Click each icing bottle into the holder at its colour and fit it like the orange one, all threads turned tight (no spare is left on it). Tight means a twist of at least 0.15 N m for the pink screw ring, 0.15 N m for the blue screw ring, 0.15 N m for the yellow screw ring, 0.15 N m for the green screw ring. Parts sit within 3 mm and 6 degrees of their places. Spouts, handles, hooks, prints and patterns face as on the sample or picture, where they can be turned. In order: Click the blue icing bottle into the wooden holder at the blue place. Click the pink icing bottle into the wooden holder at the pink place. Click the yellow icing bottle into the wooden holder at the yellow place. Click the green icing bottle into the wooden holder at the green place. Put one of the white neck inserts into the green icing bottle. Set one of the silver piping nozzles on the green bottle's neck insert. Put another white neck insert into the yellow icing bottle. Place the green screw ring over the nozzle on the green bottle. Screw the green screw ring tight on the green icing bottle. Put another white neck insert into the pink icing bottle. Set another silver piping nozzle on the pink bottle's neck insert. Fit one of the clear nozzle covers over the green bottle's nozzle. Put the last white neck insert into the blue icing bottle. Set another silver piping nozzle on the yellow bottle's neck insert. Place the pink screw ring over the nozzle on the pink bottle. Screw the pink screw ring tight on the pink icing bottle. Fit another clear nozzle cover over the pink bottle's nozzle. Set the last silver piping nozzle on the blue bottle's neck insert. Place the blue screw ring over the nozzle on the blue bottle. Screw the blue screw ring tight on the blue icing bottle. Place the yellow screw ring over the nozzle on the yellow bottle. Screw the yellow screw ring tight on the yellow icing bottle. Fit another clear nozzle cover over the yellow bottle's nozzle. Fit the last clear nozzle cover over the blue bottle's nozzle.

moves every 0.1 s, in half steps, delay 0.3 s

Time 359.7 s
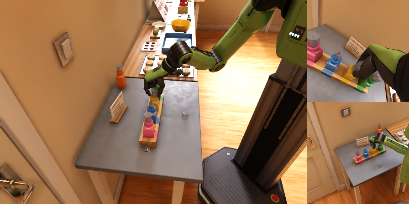C541 R494634418499600500401499517013t515526624i515564625m506545562r490543556e568618460

hold
hold
hold
hold
hold
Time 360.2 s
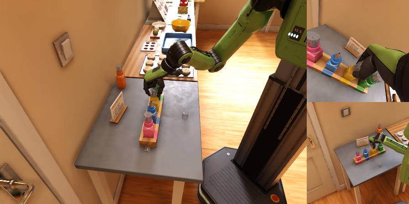C541 R494634418499600500401499517014t515526624i515563625m506545562r490543556e568618460

R502504501502502496500t501513497i502488496
R502502501500504496500t500502500i500498500
Rt500499500i500501500
R500500500t500497500i500502500
R500492500t500496500i500503500
R500482500500502500500t500494500i500507500m500499502r500499502
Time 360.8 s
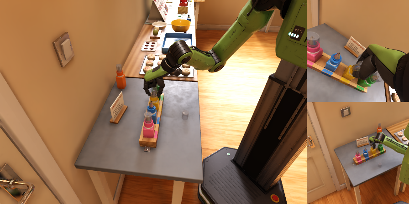C541 R494633418501600500402501518015t515525624i515566626m506545562r490543556e567618459

R500462500502504501500t500488500i500514500m500499506r500499505
R501446498502504501500t500491500r500498506
R511444496m500500506r500499506
R525454494503496499500m500500506r500499505
R547476489506482496500m500500505
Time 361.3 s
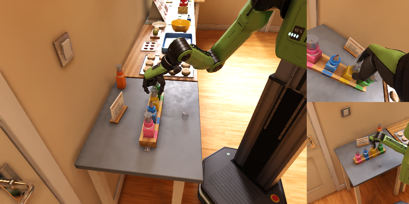C541 R494628418500600501402500520031t515515624i515578626m506544566r490542560e563617457

R565498485507472495500m500500503
R575514483507468495500
R576522481505468494500
R576532481503466493500
R573542482503466495500
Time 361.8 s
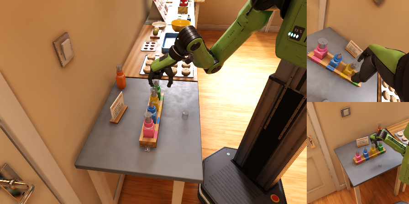C541 R504620416502600505400501510036t514512624i515582626m506544573r490540565e564618455

R568556484499470497500
R560570487495476497500
R544576492491484500500
R529576496490492502500
R514564498489496504500
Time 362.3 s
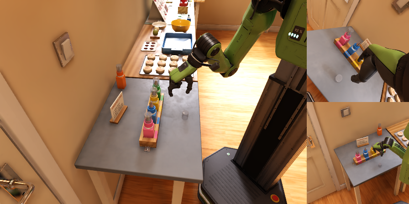C541 R523630412504600509402506480036t514512624i515582626m506544574r490540566e586624457

R505548498492500503500
R503528499495500502500
R502514501
R500504500
hold
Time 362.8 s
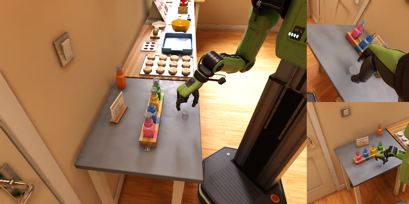C541 R530649411502600501404502472036t514512624i515582626m506544574r490540566e606622465

hold
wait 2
R498510499t500505500i500495500
R498522499499498502500
R500536500499496502500t500505500i500495500
R500540500500496500500t500504500i500494500
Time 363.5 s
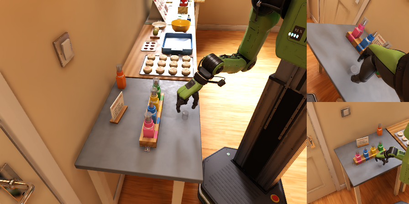C541 R530650410501600500404501471036t514512624i515581626m506544574r490540566e606621465

R500536500t500504500i500494500
R500528500500498500500i500494500
R500520500t500504500i500494500
R500510500t500504500i500494500
Rt500504500i500493499
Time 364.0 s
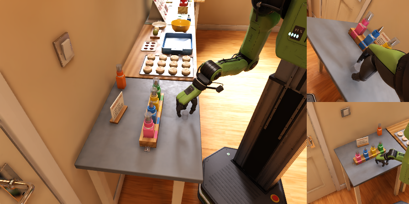C541 R530658410501600500405501469024t515519624i515573626m506544574r490540566e609621465

Rt500504500i500493499
Rt500502500i500496499
Rt501510498i502490497m500500498r500500499
Rt502518495i503483494m500500497r500500497
Rt502521495i503482494m500500497
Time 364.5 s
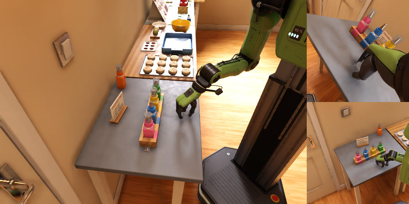C541 R530661410501600500405501468016t515523624i515565626m506544574r490540566e610621465

Rt502520495i503481494m500500497r500500497
Rm500500497r500500497
Rm500500497
Rm500500497r500500497
Rt501512497i501489496m500500497
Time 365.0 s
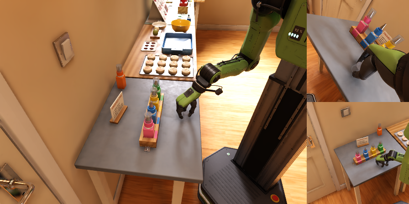C541 R530661410501600500405501468013t515525624i516563625m507544570r490540562e610621465

R501490498t500508498i500492498m500500497r500501497
R498478499t501508498m500500497
R490460497500504500500i501492498m500501498
R477442493500506500500m500501498r500501499
R458428486501508503500
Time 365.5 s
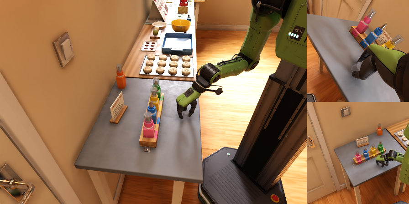C541 R530659410501600500405501469014t515524624i515564625m507544565r490541557e609621465

R442422481501512503500
R432422480501514503500r500501499
R428424479502512501500
R425426480502512501500
R424428479500514500500
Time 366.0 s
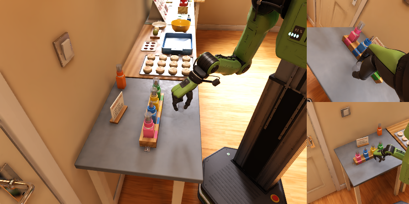C541 R520642407499600500403499476015t515524624i515564626m507545562r490542556e591624457

R419436479501514498500
R419448479499512497500
R437478483
R459508489500504500500
R479532497500500500500t500509498i502490497
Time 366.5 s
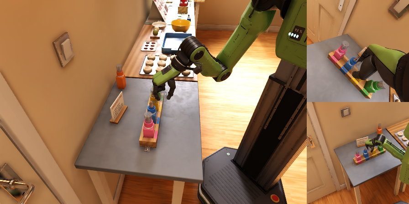C541 R501625402499600501401500487015t515524624i515564626m507545562r490543555e568622444

R494540499
R500532500499498502500
R500516500
hold
R500502500500500500500i501492498
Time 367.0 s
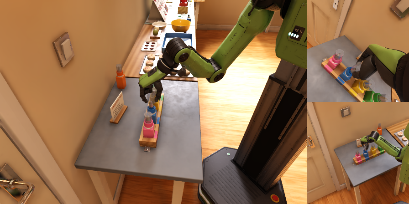C541 R491627399501600500401501490015t515524624i516563625m507545562r490543555e562620440

hold
hold
hold
R503502499
R503506499500498500500
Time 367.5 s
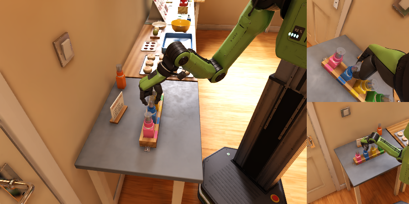C541 R491629399500600500401500489015t515524624i516564626m507545562r490543555e564620441

R503510499
R503510499
R501510498
R500510500
R500510500t502510498i501490497
R500510500t502512498i501488497
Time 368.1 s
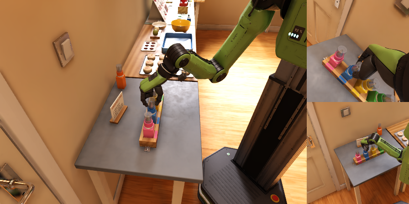C541 R492631399500600500401500488015t515524624i516564626m507545562r490543555e565621442

Rt502514497i501487496
Rt502517496i502485495
Rt503519495i503484494
R500510500501498498500t503521494i503482494
R500514500
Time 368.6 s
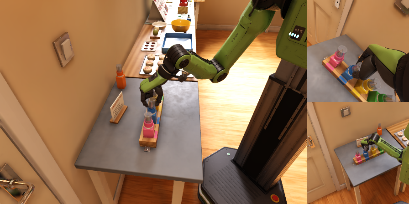C541 R492632399500600500401500488015t515524624i515563625m507545562r490543555e566621442

R500518500
R500520500t503520495
R499524502
R499526502
R499526502
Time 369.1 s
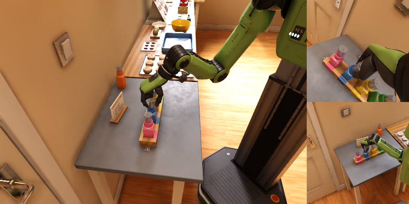C541 R492632399499600500401499487015t515524624i515563625m507545562r490543555e566621442

R503524504
R503528504501498498500
R501532503
hold
R496502498500500500500
